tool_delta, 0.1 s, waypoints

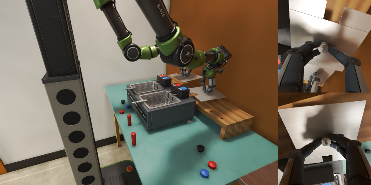R 410 388 837, 2 100 -4, 22 -4 -97, 15, tips 0 -15 144, 12 16 146, -12 18 146. L 335 342 1016, -2 100 -1, 84 3 54, 15, tips 0 15 144, 12 -17 146, -12 -16 146. Base. Camera 1321, -1 43 90, 100 3 0

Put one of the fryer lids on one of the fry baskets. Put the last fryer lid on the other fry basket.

R493500459501499501486t500523489i500483493m500479491 L517475472500499484486t500472485i500524489m500523490 B500500500
